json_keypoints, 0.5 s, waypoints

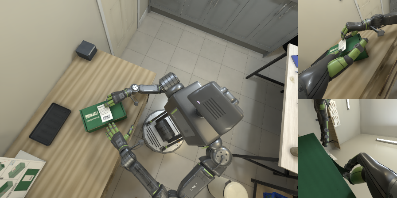R 411 -351 976, 93 -16 -34, 37 34 86, 0, tips 15 41 124, 23 52 125, 8 50 125, -10 43 56, -22 42 51. L 418 -127 937, -8 -20 -98, -18 97 -18, 79, tips 115 -55 47, 27 -145 95, 5 -153 102, -18 -145 97, -40 -123 85. Base. Camera 362 -26 1885, -23 -23 -94, -86 51 9
{"right": {"points": [299.4, -331.2, 1016.7, 406.9, -354.1, 967.6, 414.4, -347.3, 984.8], "thumb": [15.2, 41.3, 123.6], "index": [23.2, 52.4, 124.8], "middle": [8.0, 50.5, 124.6], "ring": [-10.0, 43.1, 56.0], "little": [-22.1, 42.3, 50.8]}, "left": {"points": [427.7, -102.9, 1054.1, 409.3, -78.5, 927.8, 427.0, -174.7, 945.8], "thumb": [115.3, -54.8, 46.9], "index": [27.2, -145.4, 94.8], "middle": [4.8, -153.1, 101.6], "ring": [-18.1, -144.5, 97.4], "little": [-40.0, -122.6, 85.2]}, "base": [0.0, 0.0, 0.000]}

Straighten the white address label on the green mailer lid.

{"right": {"points": [299.4, -332.0, 1012.4, 406.9, -354.9, 963.2, 414.4, -348.1, 980.4], "thumb": [13.3, 59.0, 116.2], "index": [21.4, 44.1, 120.6], "middle": [5.1, 41.8, 120.1], "ring": [-10.2, 43.0, 55.9], "little": [-21.6, 41.8, 51.1]}, "left": {"points": [427.4, -103.1, 1053.8, 409.0, -78.9, 927.6, 426.7, -174.7, 945.5], "thumb": [115.3, -54.8, 46.5], "index": [27.5, -147.1, 92.5], "middle": [4.7, -153.7, 101.4], "ring": [-18.1, -144.4, 97.5], "little": [-40.1, -122.6, 85.2]}, "base": [-0.1, 0.0, -0.001]}
